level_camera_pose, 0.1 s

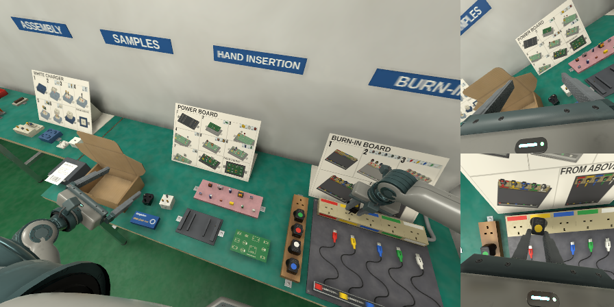R 473 734 359, 7 98 20, 85 5 -53, 31. L -375 600 391, 32 42 85, 80 37 -48, 128. Base. Camera 840, 0 75 66, 100 0 0
R618683340507598520585505447031 L406650348532542585580537452128 B500500500

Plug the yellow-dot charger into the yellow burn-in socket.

R622688337507598521594501466000
